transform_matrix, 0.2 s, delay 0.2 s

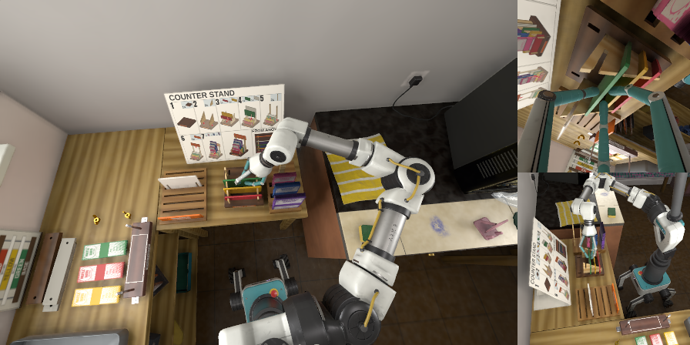R 575 -19 108, 8 44 -90, -99 16 -1, 19, tips 0 -16 199, 14 8 199, -14 8 200. Camera 287 -19 891, 36 -8 -93, -23 -97 0
matrix: -0.137 -0.988 0.078 0.575 -0.886 0.157 0.435 -0.019 -0.442 -0.010 -0.897 0.108; gripper: 0.019; thumb: 0.000 -0.016 0.199; index: 0.014 0.008 0.199; middle: -0.014 0.008 0.200

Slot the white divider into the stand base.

matrix: -0.143 -0.988 0.064 0.583 -0.880 0.156 0.448 -0.005 -0.453 0.007 -0.891 0.168; index: 0.013 0.008 0.200; middle: -0.013 0.008 0.199
